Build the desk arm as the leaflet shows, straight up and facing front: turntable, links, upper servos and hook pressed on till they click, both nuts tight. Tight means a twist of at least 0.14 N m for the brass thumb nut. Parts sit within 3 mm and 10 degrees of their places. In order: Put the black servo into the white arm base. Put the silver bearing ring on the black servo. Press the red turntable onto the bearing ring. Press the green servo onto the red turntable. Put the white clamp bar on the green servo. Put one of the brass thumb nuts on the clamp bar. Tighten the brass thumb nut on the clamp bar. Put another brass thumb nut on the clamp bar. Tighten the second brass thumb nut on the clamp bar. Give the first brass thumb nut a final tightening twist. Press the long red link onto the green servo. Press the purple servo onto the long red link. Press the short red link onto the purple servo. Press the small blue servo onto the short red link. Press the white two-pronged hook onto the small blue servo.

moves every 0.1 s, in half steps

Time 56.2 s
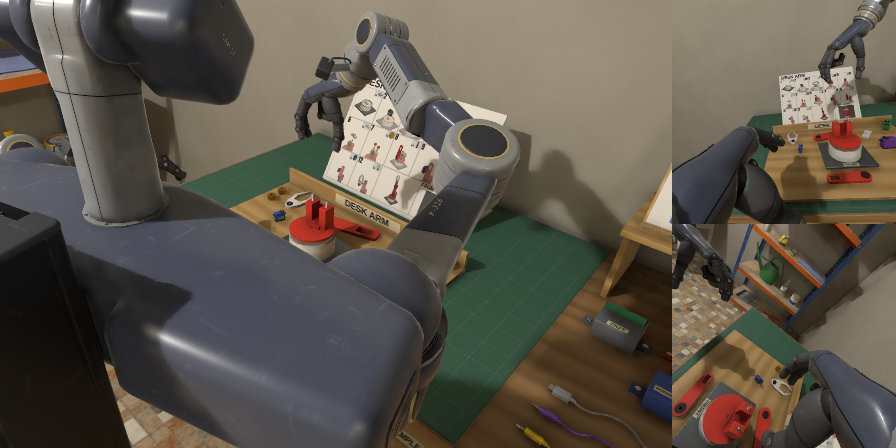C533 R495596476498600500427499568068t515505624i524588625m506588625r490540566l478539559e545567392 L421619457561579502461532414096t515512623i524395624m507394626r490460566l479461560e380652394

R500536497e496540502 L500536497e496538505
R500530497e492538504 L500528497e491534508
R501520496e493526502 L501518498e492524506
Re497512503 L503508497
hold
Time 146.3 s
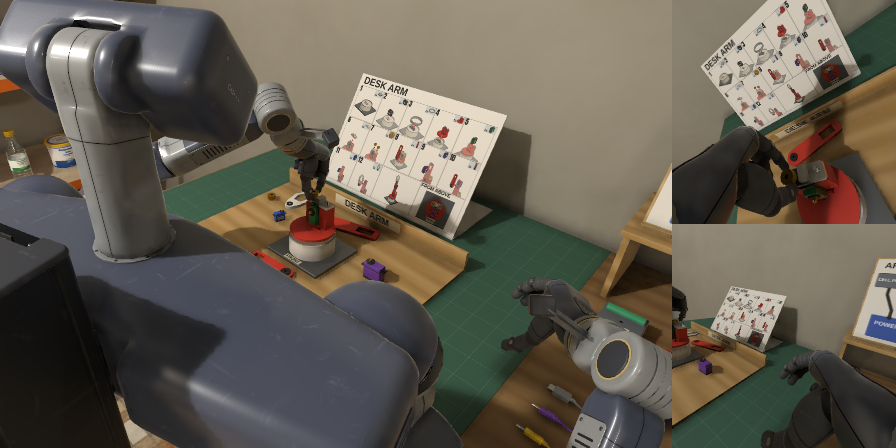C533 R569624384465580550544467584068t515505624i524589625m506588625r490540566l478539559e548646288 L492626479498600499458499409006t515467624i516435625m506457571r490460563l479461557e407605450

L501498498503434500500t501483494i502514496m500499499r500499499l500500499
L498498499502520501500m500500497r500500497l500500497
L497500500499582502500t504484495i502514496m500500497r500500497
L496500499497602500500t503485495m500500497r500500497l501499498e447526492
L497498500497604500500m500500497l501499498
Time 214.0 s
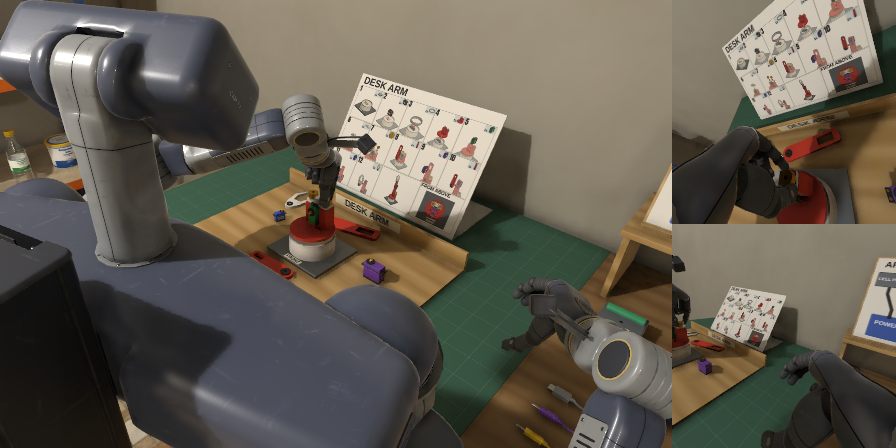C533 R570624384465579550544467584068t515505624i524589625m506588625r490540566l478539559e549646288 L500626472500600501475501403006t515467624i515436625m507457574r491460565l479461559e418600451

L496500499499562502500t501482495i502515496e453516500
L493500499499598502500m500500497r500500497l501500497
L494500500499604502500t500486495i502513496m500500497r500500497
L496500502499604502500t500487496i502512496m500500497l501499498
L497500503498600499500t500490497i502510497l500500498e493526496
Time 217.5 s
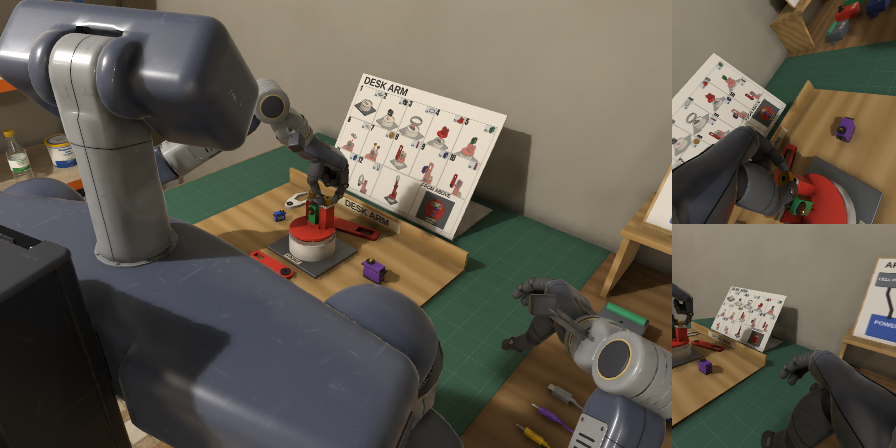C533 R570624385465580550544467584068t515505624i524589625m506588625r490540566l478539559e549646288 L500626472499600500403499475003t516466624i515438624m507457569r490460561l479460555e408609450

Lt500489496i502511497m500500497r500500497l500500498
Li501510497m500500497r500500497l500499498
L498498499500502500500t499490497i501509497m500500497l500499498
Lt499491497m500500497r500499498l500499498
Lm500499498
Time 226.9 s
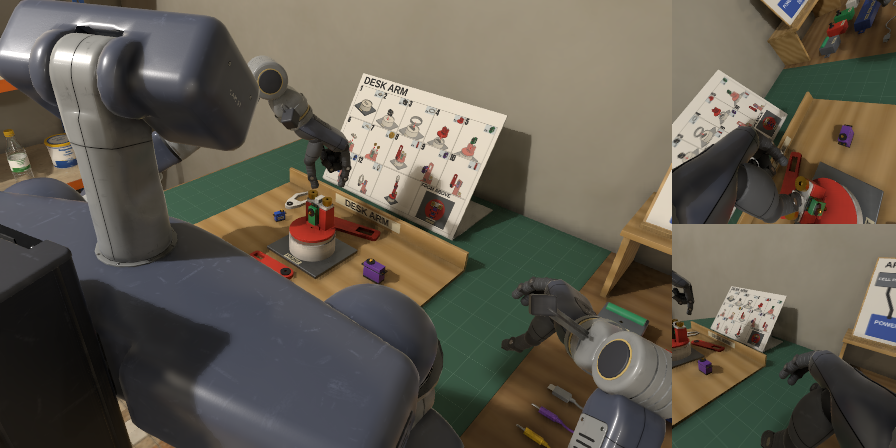C533 R570624385465580550544467584068t515505624i524589625m506588625r490540566l478539559e549646288 L500616472499600500402499479031t515483626i515420628m506456589r490460566l479461560e410603451

Lt500529497i508474497m499446537
Lm502452516
Lm503473502
hold
hold
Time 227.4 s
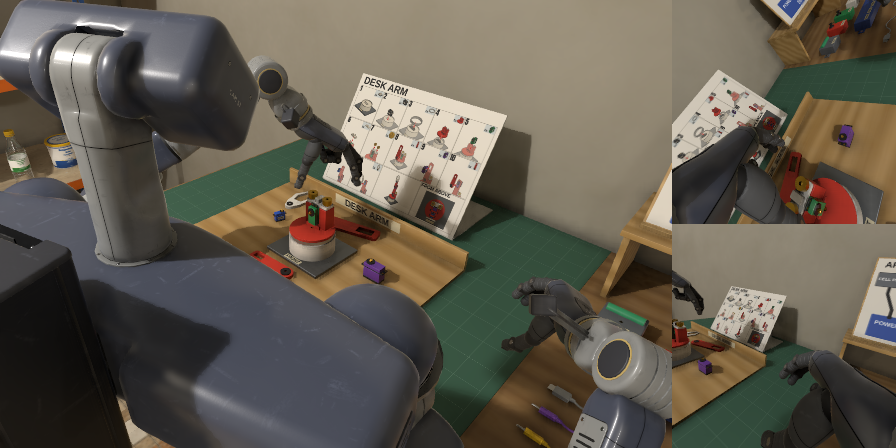C533 R570624385465580550544467584068t515505624i524589625m506588625r490540566l478539559e549646288 L500616472499600500402499479096t515512623i523395624m506394626r490460566l479461560e410603451

L497500497500494500500t500492501i500507501m500504499
L497502497500488500500t500484501i500516501m500512500
L497504500500486500500t500485501i500515501m500512500
L497504500500486500500t500488500i500513500m500513500e490494499
L498504499500486500500t500488500i500512500m500512500
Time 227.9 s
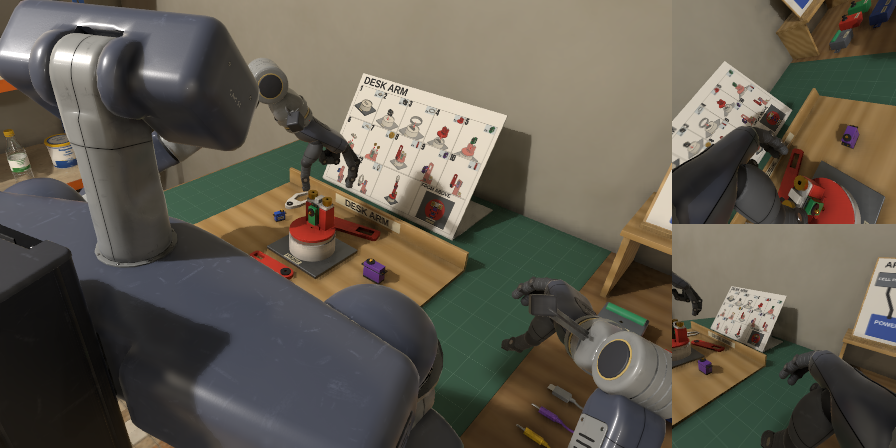C533 R570624385465580550544467584068t515505624i524589625m506588625r490540566l478539559e549646288 L499617473499600500405499469070t515495625i523412625m506408625r490460566l479461560e408603451

L498504499500486500500t500487500i500512500m500512500
L497504500500486500500t500488500i500512500m500512500
L496504499500486500500t500490500i500512500m500512500
L497504497500486500500t500491500i500507500m500512500
L498504499500486500500t500493500i500505500m500507500
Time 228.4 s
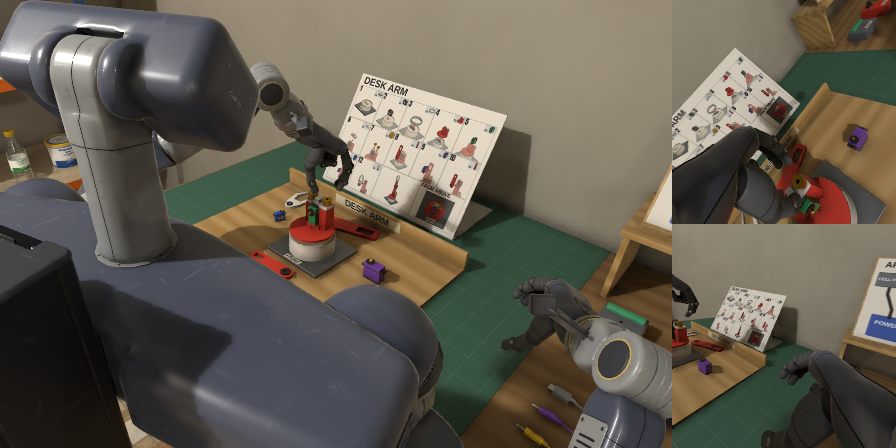C533 R570624385465580550544467584068t515505624i524589625m506588625r490540566l478539559e549646288 L499619472499600500410499456034t515478625i523430625m506427625r490460566l479461560e408602450

L497504500500486500500t500497500i500503500m500505500
L498502499500486500500i500502500m500501500
L498502499500486500500t501493498i500504499m500504499r500500499l500500499
L498504499500486500500t500497500i500501500m500501500r500499500l500500499
L497504500500486500500t501492498i500504499m500504499r500499498l500500498
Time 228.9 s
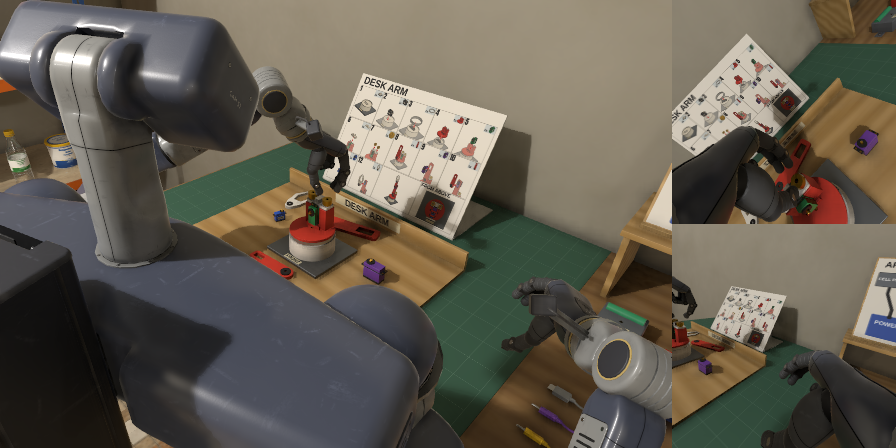C533 R570624385465580550544467584068t515505624i524589625m506588625r490540566l478539559e549646288 L499620473499600499417499444022t515471624i523435625m506433625r490460565l479461559e408602450

L497504500500486500500t500503501i500498501m500500501r500500501l500500501
L498502499500486500500l500500501
L497502497500486500500
L496504499500486500500
L498506499500486500500
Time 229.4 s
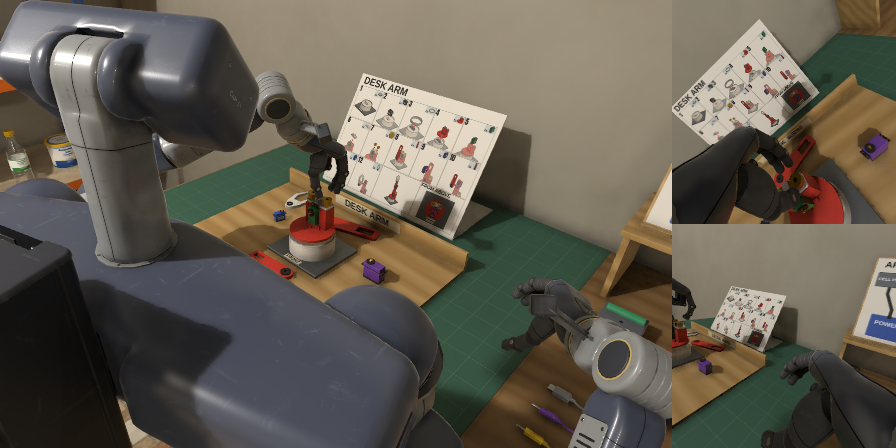C533 R570624385465580550544467584068t515505624i524589625m506588625r490540566l478539559e549646288 L499621473499600499425498433025t515473625i523433626m506433626r490460566l479461560e408602451

L498512499
L498516499e493504499
L497516500
L497512497
L497508497
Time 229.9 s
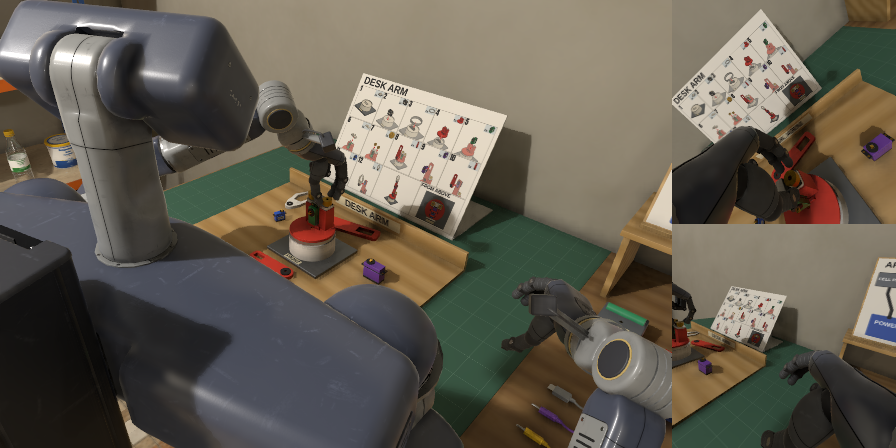C533 R570624385465580550544467584068t515505624i524589625m506588625r490540566l478539559e549646288 L499625473499600499428498431025t515473625i523433626m506433626r490460566l479461560e408603450

L498504499
hold
L498500499
hold
hold
L497498497501498498500
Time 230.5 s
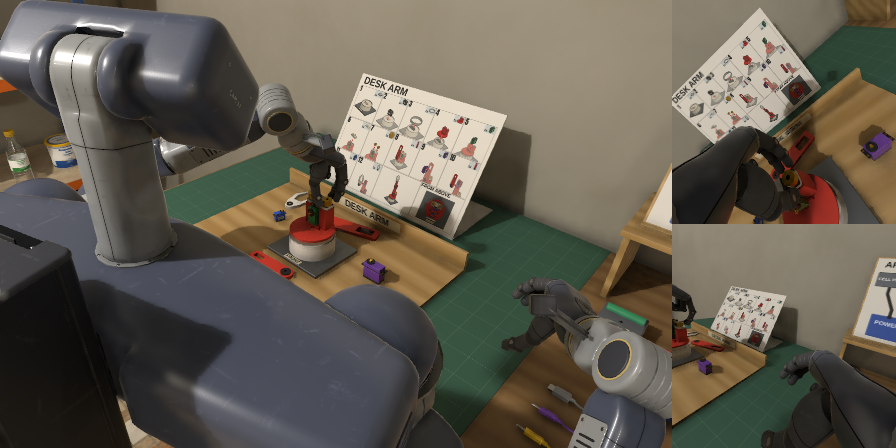C533 R570624385465580550544467584068t515505624i524589625m506588625r490540566l478539559e549646288 L499626473499600499428499431025t515473625i523433626m506433626r490460566l479461560e408603450

L497498497503496497500t500495500i500506500m500505500
L497498497501500498500t500494500m500506500
Lt500494500i500507500m500506500
Lt500495500i500506500m500506500
L498500499500506500500t500494498i500505498m500503498r500500499
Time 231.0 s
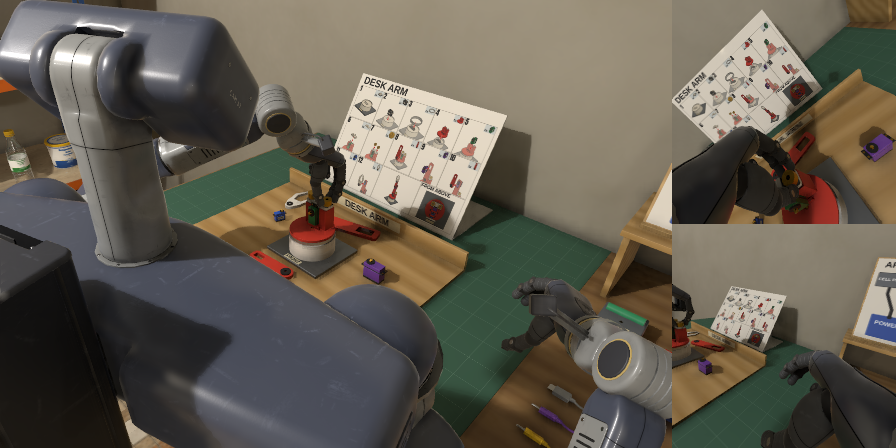C533 R570624385465580550544467584068t515505624i524589625m506588625r490540566l478539559e549646288 L499626473500600500428500431015t515469625i524439627m507440626r490460566l479461560e407604450

L497500497500530500500t501483494i499508496m499507496r500500497l500499498
L496500499500554500500t502474489i498512494m499510494l501500497
L497498500501564498500t502474490i498513495m499510495r500500497l501499497
L498498499500566497500t501483494i498511497m500506498r500500497l501499498e506512500
L498498499498568499500i497512496m500505498r500500497l501500498
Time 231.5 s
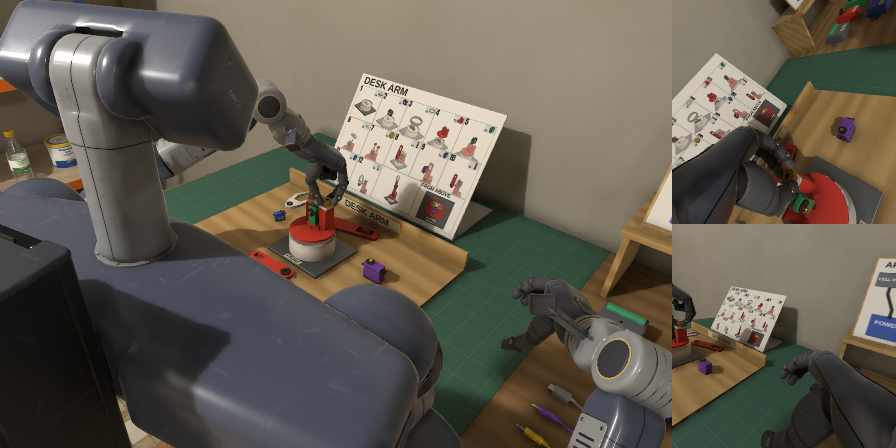C533 R570624385465580550544467584068t515505624i524589625m506588625r490540566l478539559e549646288 L499626473500600500403500477010t519465624i525438626m505442624r490460562l479460556e406608450

L498496499500564500500t499488496i498509497m500504498l500500498
L498498499501540498500t498496499i500503499m500501499r500500501l500500501
L498498499501516498500t497501500i501500500m500498500
Lt496502500i500498500m500496500
L498498499500494500500t496503500i500497500m500496500
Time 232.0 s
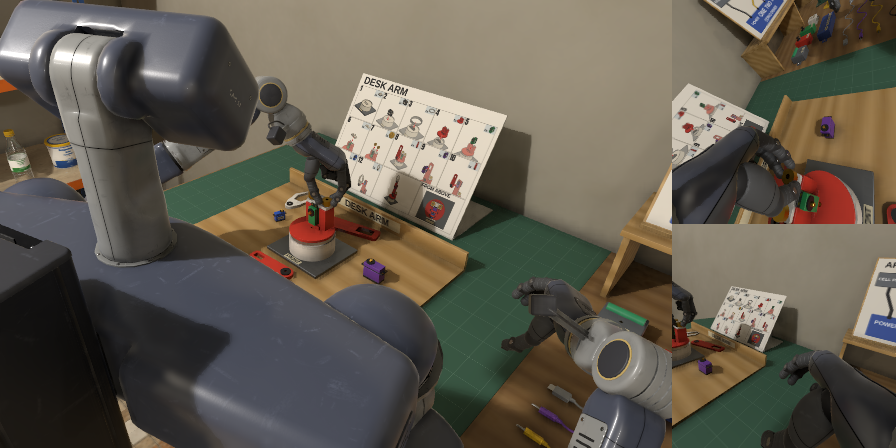C533 R570624384465580550544467584068t515505624i524589625m506588625r490540566l478539559e549646288 L499626473500600500400500502014t520467624i525437626m505440624r490460562l479460556e409609450

L498498499502460501500t497504500i500496500m500495500
L497498500502424501500t497504500e474486499
L496498499500410500500
L497500497498414499500t499502500m501498501r500500502l500501501
L500500497500438500500t499501501i499500500l500500502e510476503
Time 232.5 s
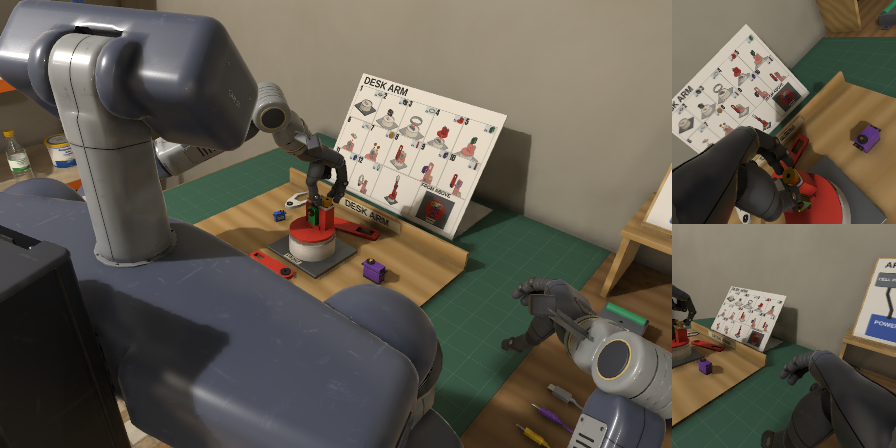C533 R570624384465580550544467584068t515505624i524589625m506588625r490540566l478539559e549646288 L499626473500600500422500438023t517472624i525433626m506435625r490460563l479461557e405605450

L501498498500466500500t498496501i499506500m501502501r500500503l500501503
Li499507499m500504500
L497500497500498500500t499494500i499507500m500505500
Lt500498499i500505500m500505500
L497500500500506500500t500497499i500502500m500501500
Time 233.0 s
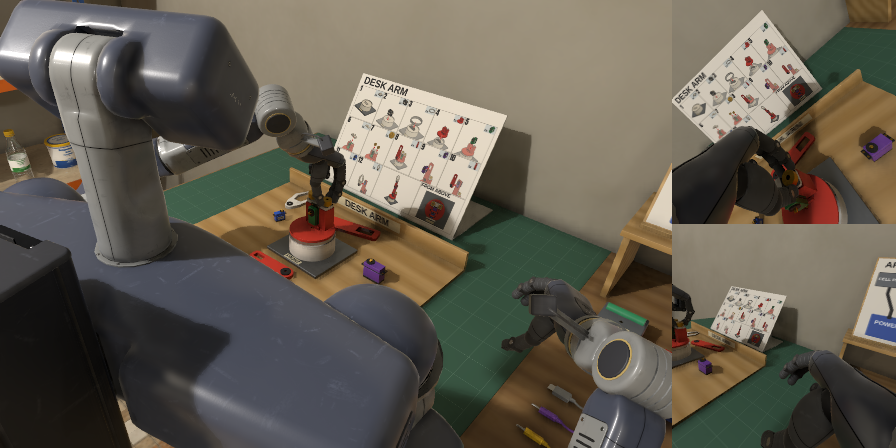C533 R570624385465580550544467584068t515505624i524589625m506588625r490540566l478539559e549646288 L499626472500600500428500431015t515470625i524440626m506439626r490460566l479461560e407603450

L497500500500530500500t501487496i499506497m500504498r500500499l500500499
L498500499500552500500t502476492i498510496m500508496r500500497l501500497
L498498499500564500500t502474490i497512495m499509495e494516498
L498498499500568500500t501480493i498511496m499507497r500500497l501499497
L498498499500568497500i498512496m500505498r500500497l501500497
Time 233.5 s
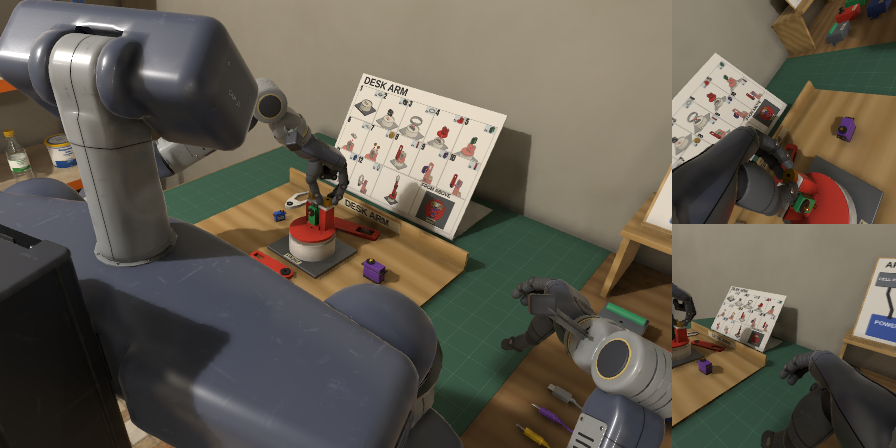C533 R570624385465580550544467584068t515505624i524589625m506588625r490540566l478539559e549646288 L499626473499600500403499477011t517466624i524438626m505442624r491460562l479461556e406607450

L498498499500564497500i498514495l500500498
L498498499500540500500t498482493r500500497l500500498
Lt495480493i497515495m500505498l500500498
Lt493478491i497517494m500505497r500499497l500499498
Lt493475490i497518493m500506497l500499498
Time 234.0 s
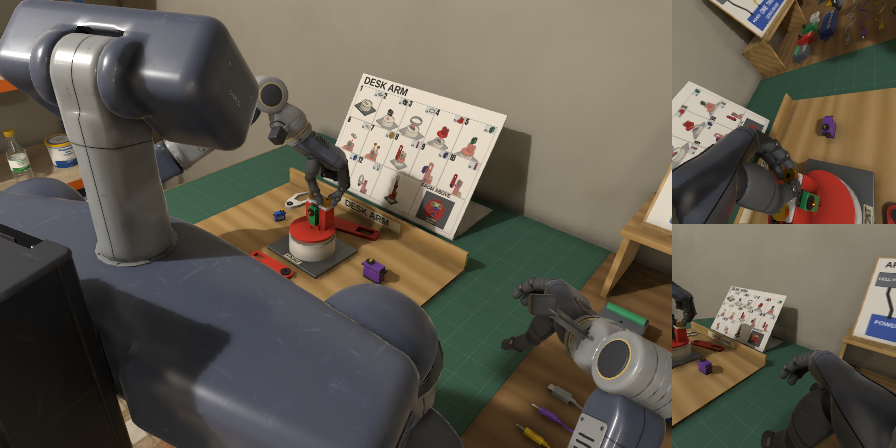C533 R570624385465580550544467584068t515505624i524589625m506588625r490540566l478539559e549646288 L499626473500600500400500501010t521465624i524438626m505443624r491460558l479460553e409609450

Lr499499498
Lt492476490r499499499l500499499
hold
hold
Lt491476490r500498499l500499499
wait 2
L500496497t490476489
hold
Lt489476489
hold
Lt495483494i498513496m500505498
Lt496494498i499504499m500502499
Lt500501500i500499500m500499500
L498498499500502500500t500502500i500498500m500497500
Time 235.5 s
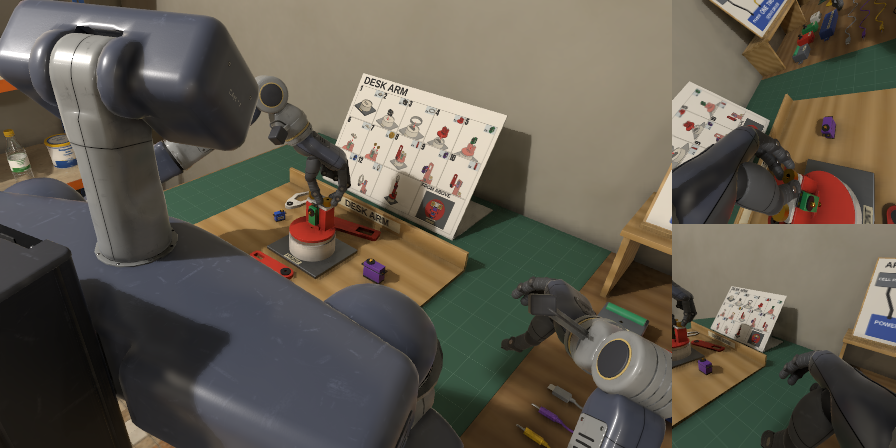C533 R570624385465580550544467584068t515505624i524589625m506588625r490540566l478539559e549646288 L499626473500600500400500501012t521467624i524437626m505442624r490457556l478458551e409608450

Lt500503500i500497500m500496500
Lt499503500i500496500m500495500
Lt497505500m501493501r500502504l500502504
Lt496504500m501495501r500501504l500501503
Lt496503500r500502507l501502505
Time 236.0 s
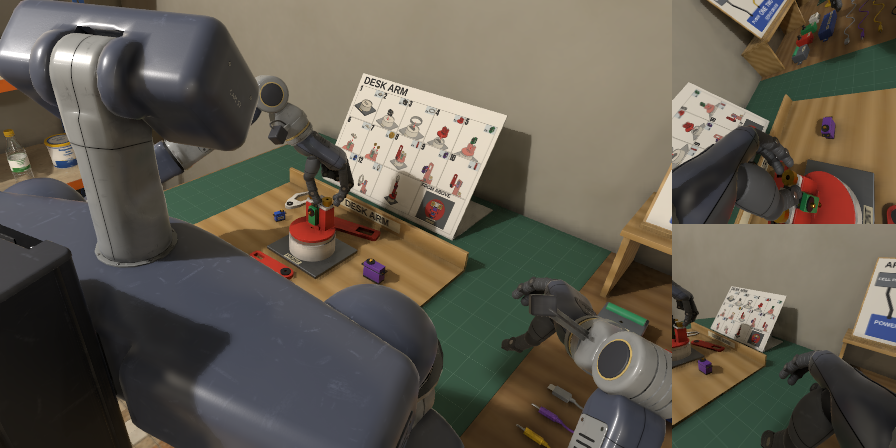C533 R570624384465580550544467584068t515505624i524589625m506588625r490540566l478539559e549646288 L499626473500600500400500501024t518472624i524433626m506434625r490458560l478459554e409608450

Lt496502500
Lr500500503l500500502
Lt497501500r500500502l500500502
Lt497500499i499501499r500500502
hold
Lt497500500r500500502l500500502
L498498499t498499500
hold
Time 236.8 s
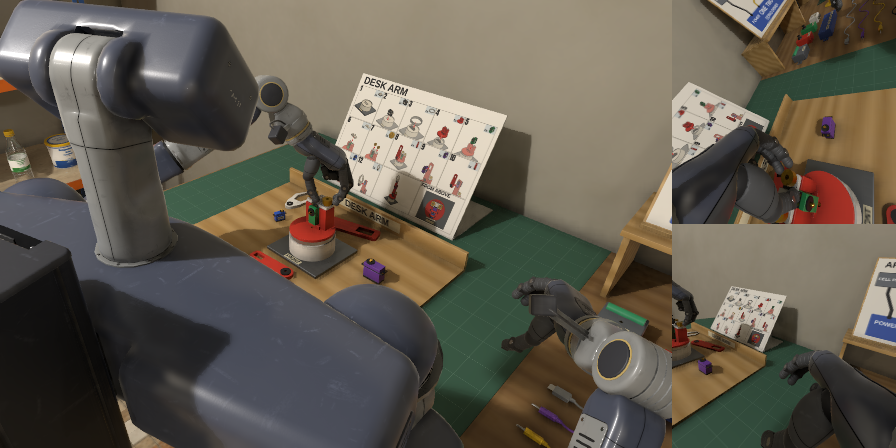C533 R570624385465580550544467584068t515505624i524589625m506588625r490540566l478539559e549646288 L499626473500600500400500501025t514474624i523434625m506434625r490459566l478461559e409608450

Lt498499500l501500501
hold
Lt499499500
hold
L497500500
Lt499499500
hold
Lt499499500
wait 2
L498500499500464500500t500499500e480492499
L498500499500426500500
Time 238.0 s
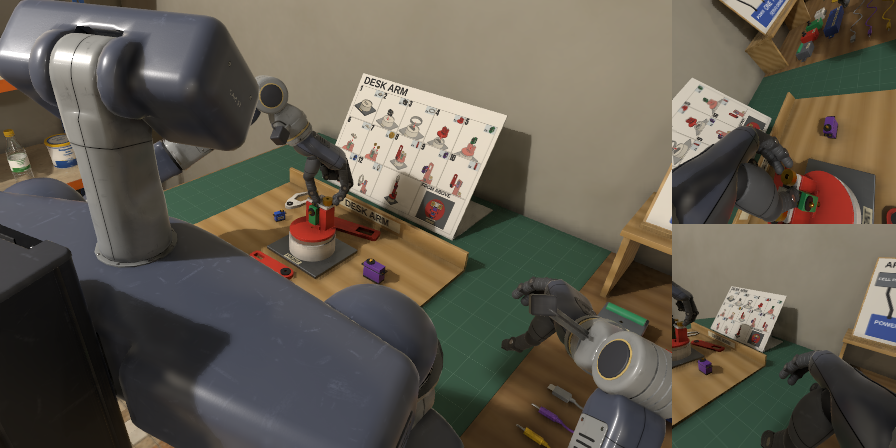C533 R570624385465580550544467584068t515505624i524589625m506588625r490540566l478539559e549646288 L499626473499600500401499490025t514473624i523434625m506434625r490459567l479461560e407608450

L497500497501412498500
L498498499501414498500
L500496500500438500500t500501500e507472504
L503496497498466499500t500496500i500503500m501504500
L500498497t501495500i500509500m501510500
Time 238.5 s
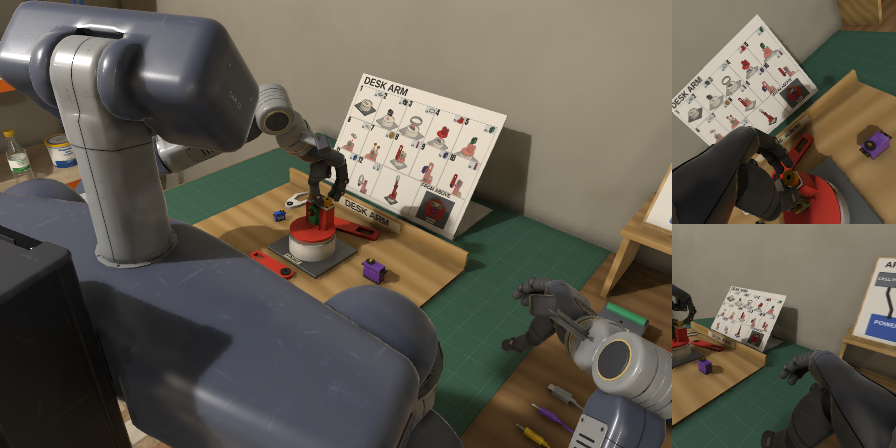C533 R570624384465579550544467584068t515505624i524589625m506588625r490540566l478539559e550646288 L499626473500600500426500432023t514472624i523434625m506434625r490459567l479461560e406602450

Lm500505500
Lt501500500i500504500m500505500
L498500499499506502500t500494498m499503499r500500499
L498500499499530502500t501484495i499505498m499507497r500500497l500500498
L497500497500554500500t502476491i498510496m499510495
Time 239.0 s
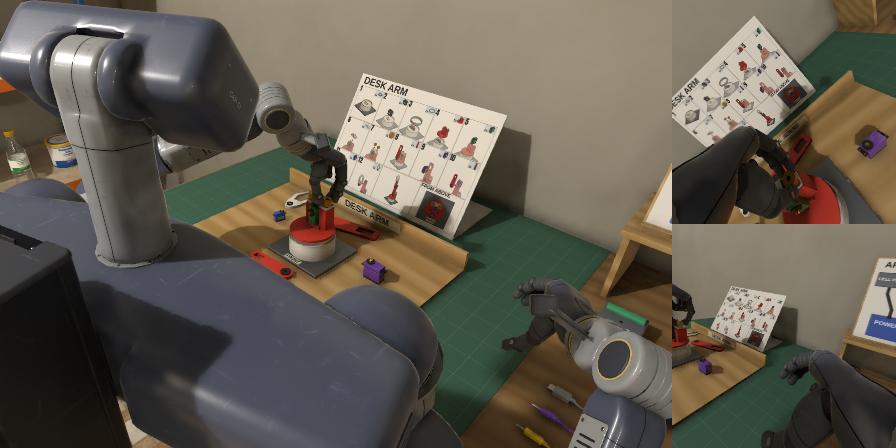C533 R570624384465579550544467584068t515505624i524589625m506588625r490540566l478539559e549646288 L500626473499600499420499439014t515469624i524440626m506441625r490459565l479461559e406603450

L496498499501564498500t502476491i498511496m500510495r500500497l501500497
L497498500501568498500i498512496r500500497
L498498499500568500500t500483494i499511496m500506497r500500497l501500497e516510500
L500498497500564500500r500500497
L500498497501540498500t496481493i498514495m500506497r500500497l500500498
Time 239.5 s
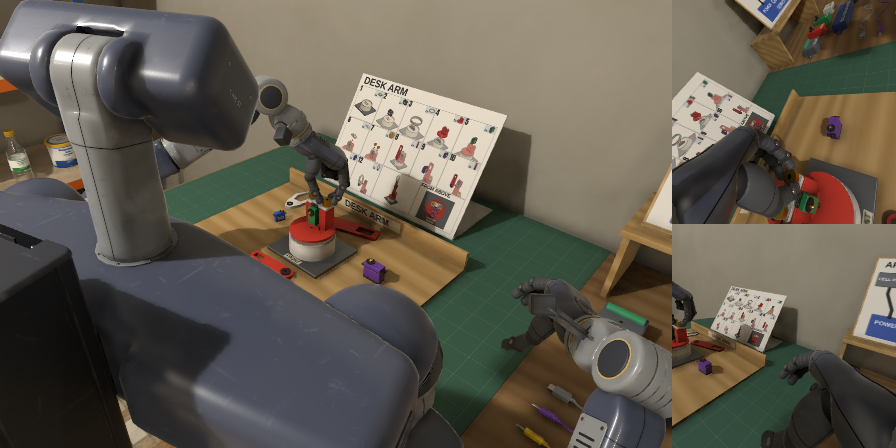C533 R570624385465580550544467584068t515505624i524589625m506588625r490540566l478539559e549646288 L499626473499600499400499497010t520466623i524439626m506444624r490460561l479460555e409607450

L498498499t495478492i497514495m500507497r500500497l500500498
L497498497500502500500t494476491i497516494m500508496l500500498
Lt493477491r500499498l500499498
Lt492477491
Lr499499499l500499499
hold
Lt491477490m500508496r499499499l500499499
hold
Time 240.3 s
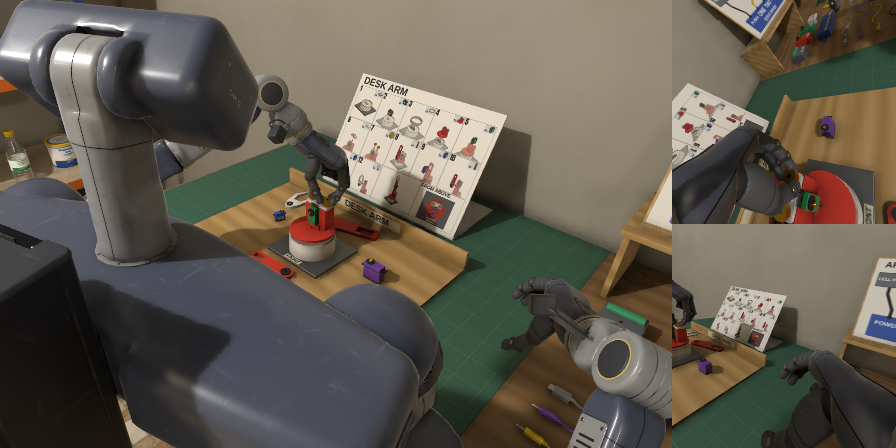C533 R570624385465580550544467584068t515505624i524589625m506588625r490540566l478539559e549646288 L499626473500600500400500502009t521465624i525439626m505443624r490458556l478458551e409608450

Lt490477490r500499499l500499499
hold
Lt489478490r500499499
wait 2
Lt493489496i498508497m500504498
Lt501500500i500500501m500501500
Lt500502500i500498500m500498500
Lt500503500i500497500m500497500
Lt499503500i500497499m500495500
Lt498505500i500496499m500492500r500501502l500501501
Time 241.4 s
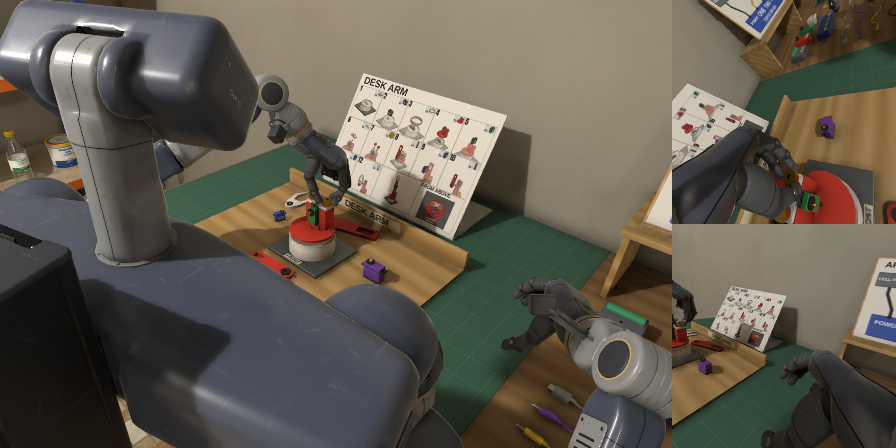C533 R570624385465580550544467584068t515505624i524589625m506588625r490540566l478539559e549646288 L499625473500600500400500503016t521469624i525436626m505440624r490457556l478458551e409608450

Lt496505501i499497500m501492501r500501504l501503503
Lt496503500m501495500r500503505l500501504
Lt496501500i499500500m501499500r500501506l500501503
Ll501501505
Lm500500501r500500504
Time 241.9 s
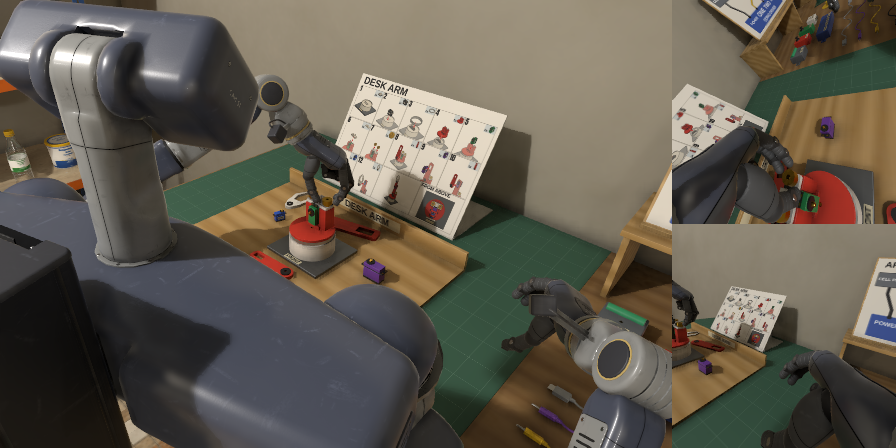C533 R570624384465580550544467584068t515505624i524589625m506588625r490540566l478539559e549646288 L499625473500600500400500503025t517473624i524433625m506433625r490460563l478461556e409608450

Lt497500500l501500504
Lr500500502l500500502
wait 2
L498500499
L498498499
L497486500t498499501
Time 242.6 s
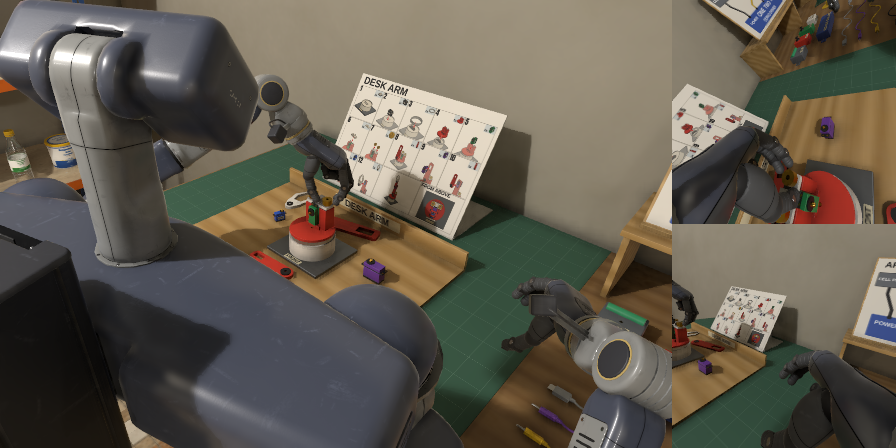C533 R570624385465580550544467584068t515505624i524589625m506588625r490540566l478539559e549646288 L499625473500600500400500503025t515474624i524433625m506433626r490460566l479461560e409608450

L495474503500498500500
L493478502500486500500
L492488504500472500500t501500499e480488499
L492494504500464500500
L492496504500464500500
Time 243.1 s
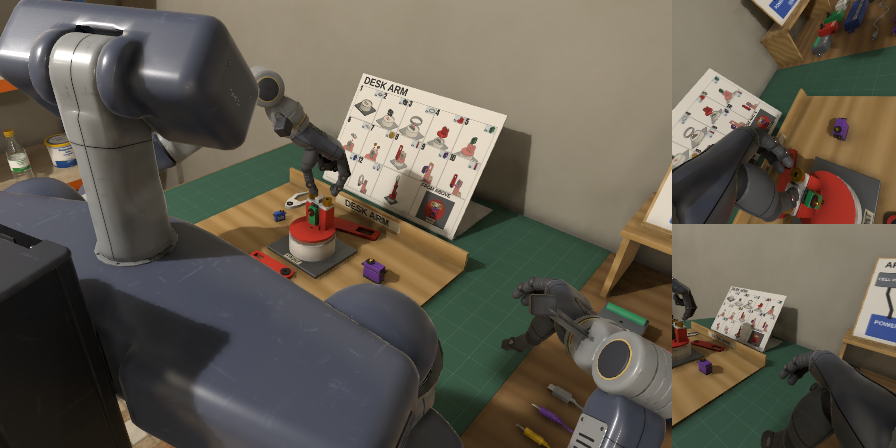C533 R570624385465580550544467584068t515505624i524589625m506588625r490540566l478539559e549646288 L498621474499600499402499481025t514473624i524433625m506433626r490460566l479461560e407604450

L493498505500464500500
L493498505500462500500
L492498504500464500500
L492498504500464500500e490484499
L493500505500464500500
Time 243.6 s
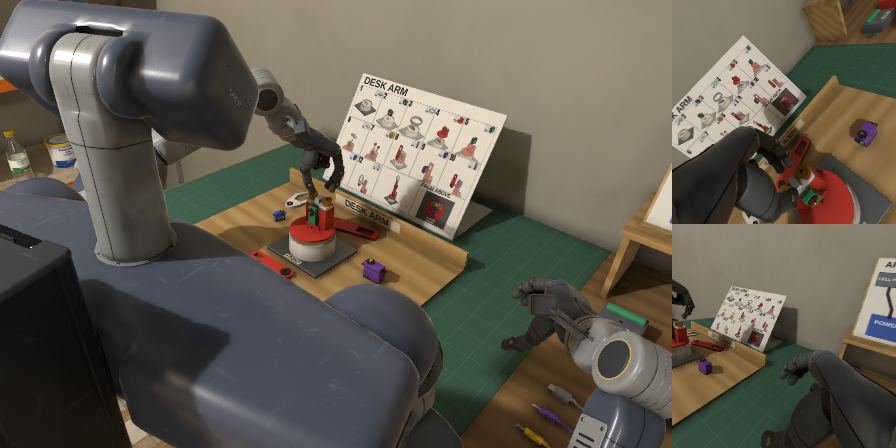C533 R570624385465580550544467584068t515505624i524589625m506588625r490540566l478539559e549646288 L496621475500600499415499448025t514473624i524433625m506433626r490460566l479461560e403602450

L495500503500464500500
L493498502500464500500
L493498502500464500500
L492500504500464500500
L493500505502464501500
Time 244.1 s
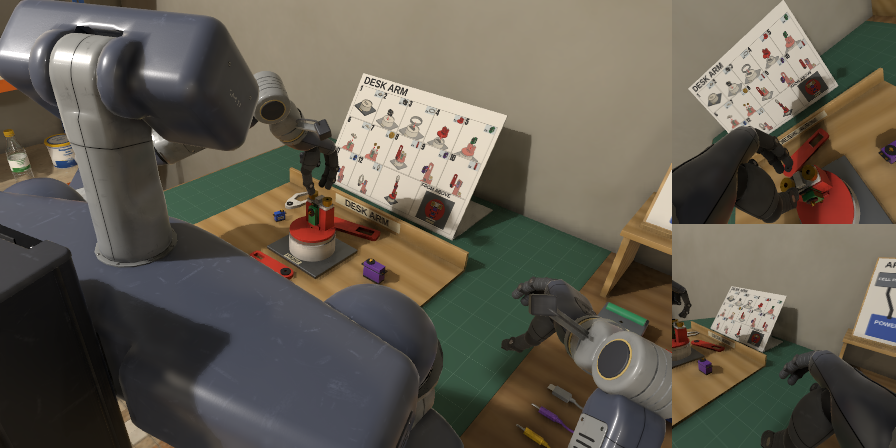C533 R570624385465580550544467584068t515505624i524589625m506588625r490540566l478539559e549646288 L495621477500600499438499422025t514473624i524433625m506433626r490460566l479461560e404598450

L493500505502464501500e514480502
L493500502500462500500e517478501
L493500502500462500500
L495500503500464500500
L493500505499464502500
